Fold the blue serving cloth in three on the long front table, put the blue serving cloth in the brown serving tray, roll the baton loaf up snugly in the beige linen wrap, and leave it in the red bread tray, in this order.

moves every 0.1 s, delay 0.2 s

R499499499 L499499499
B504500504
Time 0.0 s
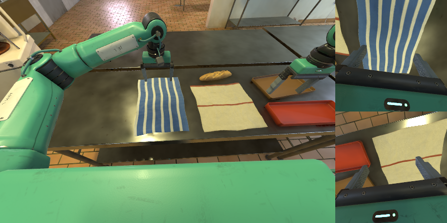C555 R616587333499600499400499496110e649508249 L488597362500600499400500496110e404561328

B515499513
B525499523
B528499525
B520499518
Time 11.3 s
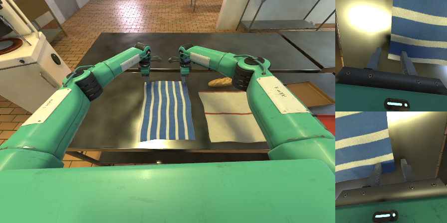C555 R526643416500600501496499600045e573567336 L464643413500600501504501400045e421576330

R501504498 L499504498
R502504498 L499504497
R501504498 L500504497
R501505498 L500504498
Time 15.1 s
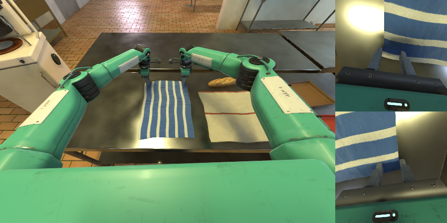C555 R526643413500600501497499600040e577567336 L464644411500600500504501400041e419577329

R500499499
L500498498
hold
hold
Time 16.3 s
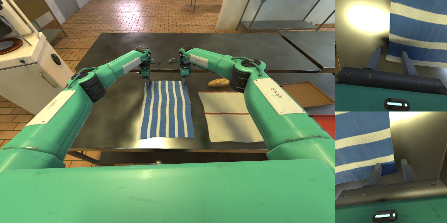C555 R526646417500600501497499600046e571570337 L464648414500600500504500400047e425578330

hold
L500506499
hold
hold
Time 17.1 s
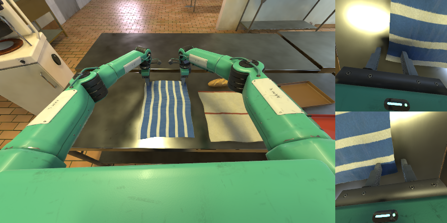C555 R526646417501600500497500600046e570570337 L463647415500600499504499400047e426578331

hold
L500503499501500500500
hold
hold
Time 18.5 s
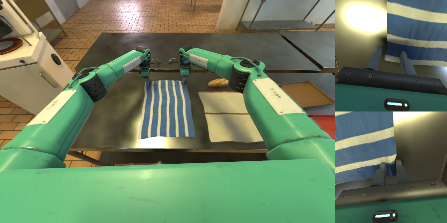C555 R526646415500600498496502600023e572570337 L463647413500600498503498400043e425578330

R500503496500500500494 L499503496500500499493
R500503495 L499503495
R501503495500500500495 L500504495500500500495
R501503495 L500503495
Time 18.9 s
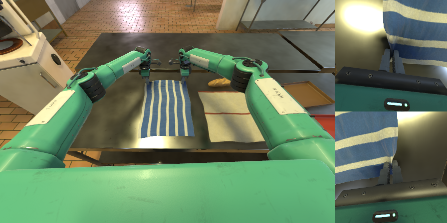C555 R526646414500600499496501600007e573569337 L464647412500600497503497400007e423578330

R501503495 L500503495
L500504495
R501502496
hold
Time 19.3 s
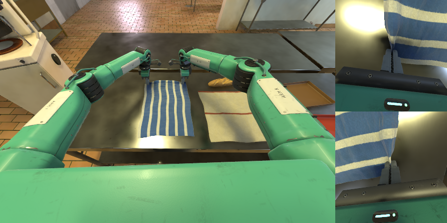C555 R526646413500600499496501600002e575569336 L464647411500600498503498400003e421579330

hold
hold
R500499496 L499499495
R500494494 L499494492501499500500
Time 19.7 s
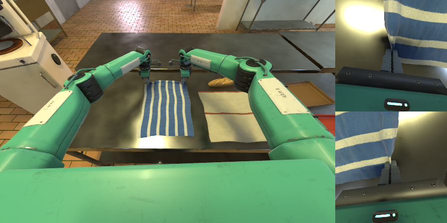C555 R526646413500600499496501600002e576569336 L464647411500600498503498400003e421579330

R500485489501500500500 L500485489
R500477484502501500500 L500475484502500500500
R501471476503501500500 L501468475503500500500
R501468469504500500500 L500467468505500500500
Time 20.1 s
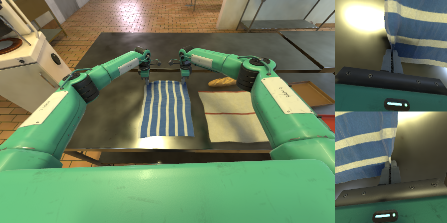C555 R526645411500600499496501600002e579567335 L464646408500600499504499400002e416578328

R500469461506500500500 L500470460506500500500
R499475455508500500500 L501475454508500500500
R500483451510500500500 L502483450510500500500
R501490448511500501500 L501491448511500500500
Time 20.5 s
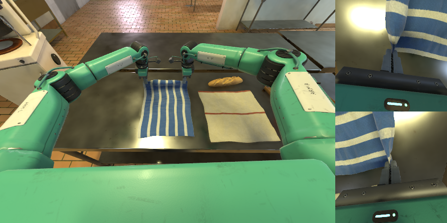C555 R526633400500600504497496600002e594558332 L464634398499600505503505400002e400574324

R500499448512500501500 L501501448512500500500
R500508450513500500500 L501509450513500500500
R500515455512500500500e514504492 L501516454512500500500
R500519459510500500500 L501520459510500500500
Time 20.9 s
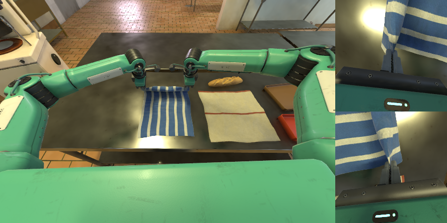C555 R527628378499598522497478598002e609553326 L464628376499597522503522403002e384574316

R500521466508500500500 L501522466507500500500
R500520473506500500518 L501520473505500500518
R500516481504500500500 L501515481504500500500
R500511487 L501511487503500500500
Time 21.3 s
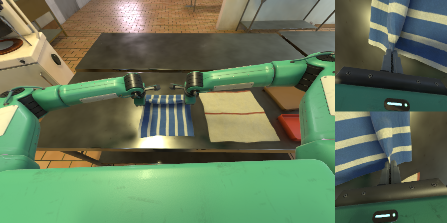C555 R527636361499593537497463593002e615556323 L465636359499593537503537407002e377580310

R501505492 L500506492
R501502495 L500501495
R501500495498500500500 L500500495498500500500
R500501493495500500500 L500501493495500500500
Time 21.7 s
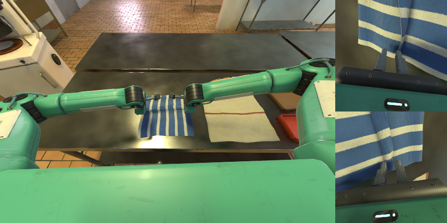C555 R527641355499592540497460592020e615560323 L465641353499591541503541409020e376584307

R500503490490500500500 L500503490490500500500
R500505487486500500500 L501505487486500500500
R500507485484500500500 L501507485484500500500
R500507483484500500500e497500502 L501507483484500500500
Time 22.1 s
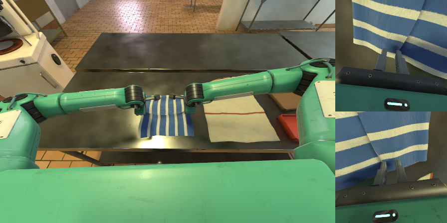C555 R527642352499594533497467594020e615560323 L465642350499594534503534406020e376584307

R500504482485500500500 L501504482485500499500
R500501482487500499503 L501501482487500499503
R500498482492500499500 L500499482491500500500
R501496482497500500507 L500497482496500500507
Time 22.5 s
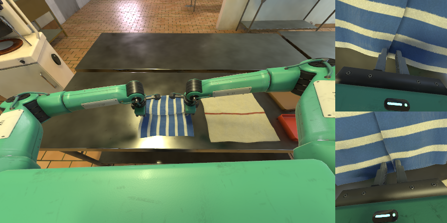C555 R527645345500599511497489599020e615560323 L466645343500599512504512401020e377584308

R501494476499500500500 L500494476498500500500
R501492468498500500509 L500492467498500500509
R501491459498500500500e506496497 L500491459
R501491455498500500506 L500492455498500500505
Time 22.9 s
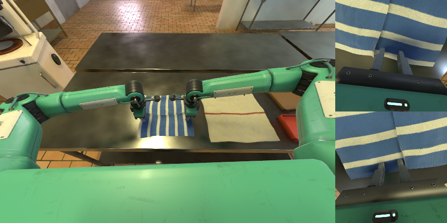C555 R527644337500600503497497600030e615561322 L466644335500600503504503400030e376585307

R501494455498500500500 L500495455
R501499461498500500500 L501499461498500500500
R501505469 L501504469
R501507479 L500507478
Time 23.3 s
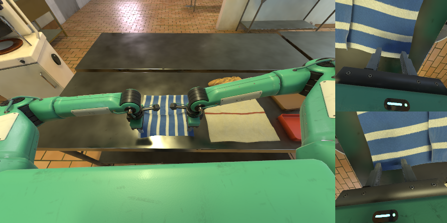C555 R528640320500600501497499600045e618560322 L466640318500600501504501400044e374585305

R500506486 L500506486
R500505491 L500505492
R500503495 L500502496
hold
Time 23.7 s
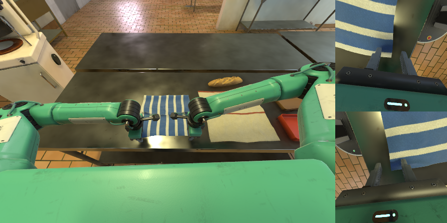C555 R528642310500600500497500600045e617563322 L466643308500600500504500400044e373588303

R500499499 L500499499
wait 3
L500500499
R501500500
hold
hold
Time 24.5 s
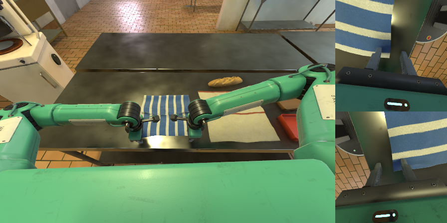C555 R528643309500600499497501600045e617564322 L466643307500600500504500400044e373589303

hold
R500502500 L501502501
R500505503501500500500 L501507505501501500500
R501508504502501500500 L501511506
R501509502 L501512504
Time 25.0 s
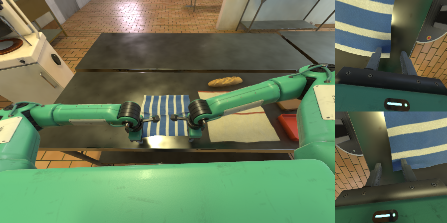C555 R528644310500600500497500600045e617564321 L466644308500600500504500400044e373589303

R500507501 L501510501
R500504500 L500508499500500500503
R500504500 L500505499
L500504499
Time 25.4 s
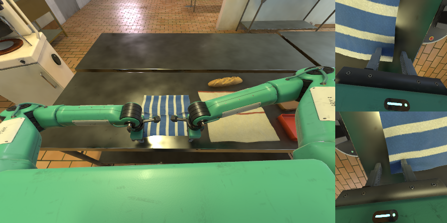C555 R529647311500600501498499600045e617566322 L466647310500600501503501400044e373591303

R500503500 L500503499
hold
hold
R500503501499500500492 L500503500499500500490
R500502502 L500503501500500500500
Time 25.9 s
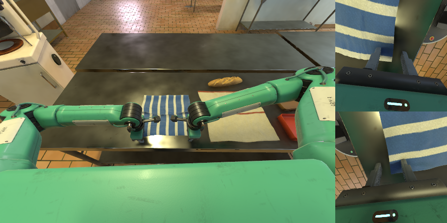C555 R529647312500600502498498600045e617566322 L466647310500600501503501400047e374591303

R500502502500500500489 L500502502500500500490
R500502503 L500502502
R500502503500500500490 L500502502499500500490
R500502504 L500502503
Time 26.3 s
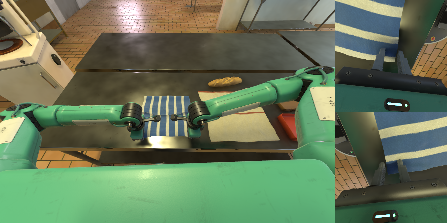C555 R529647312500600502498498600028e617566322 L466647311500600502503502400027e374590303

R500502503499500500490 L500502503500500500491
R500502503 L500502503
R500502503500500500495 L500502503500500500494
R500502503500500500500 L500502503499500500494
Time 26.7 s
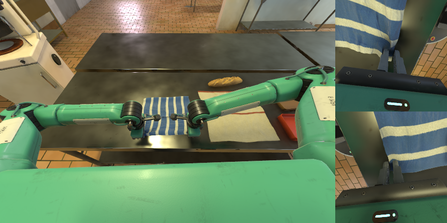C555 R529647314500600502498498600010e617566322 L466647312500600502503502400012e374590304

R501502503 L499502503
hold
L499502501
hold
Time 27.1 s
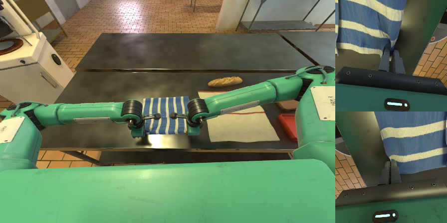C555 R528647315500600502498498600002e617565322 L467647314500600501503501400009e374590304

hold
hold
R501497502 L499498502
R501492505 L499493504
R500484510499500500500 L500485509
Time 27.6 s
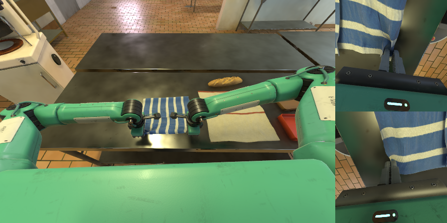C555 R528647315500600502498498600002e617565322 L466647314500600501503501400009e374590304

R500477514498501500500 L500476513499500500500
R500470522497501500500 L500470522497501500500
R501468529495500500500 L499468530495501500500
R500471537493500500500 L500471538493500500500
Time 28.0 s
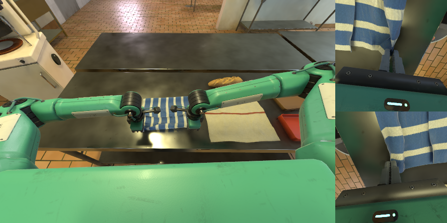C555 R528639320500600500499500600002e618562321 L466640319500600500503500400008e374587305

R500477543491500500500 L500476544491500500500
R500485547489500500500 L499485548489500500500
R500493548488500500500e481499513 L499493549488500500495
R499499538490500500500 L500498538491500500500
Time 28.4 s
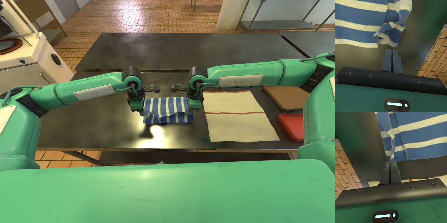C555 R528629335500600490499510600002e618555322 L466630333500600490502490401002e377580311

R499501517 L500500517
R500501501
hold
hold
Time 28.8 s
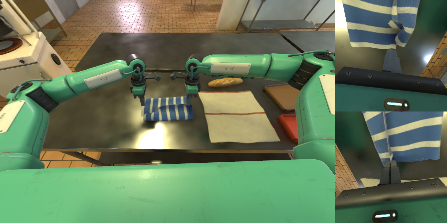C555 R528628349500597477499523597002e612556324 L466629348501597477502477403000e384578314

L500501500500500500500
L500501500
R500499499 L500499499
hold
